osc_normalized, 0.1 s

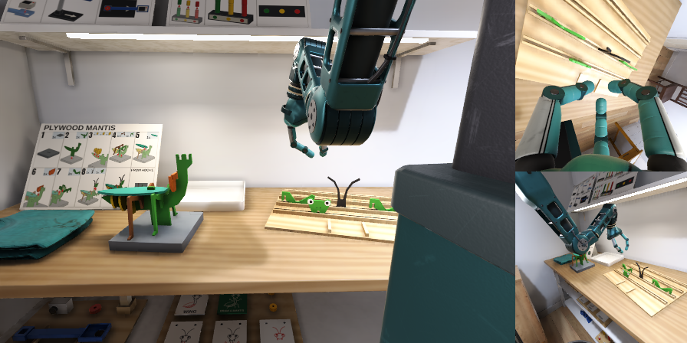R 498 -110 968, 4 -47 -88, -44 -80 41, 25, tips 0 -21 152, 18 11 152, -18 10 153. Base. Camera -142 180 1073, 95 -18 -24, -19 -98 0

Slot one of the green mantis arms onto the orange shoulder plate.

[0.024, -0.141, -0.034, 0.007, 0.004, -0.074, 0.65, 0.000, 0.000, 0.000, 0.000, 0.000, 0.000, 0.000, 0.000, 0.000, 0.000, 0.000, 0.000]
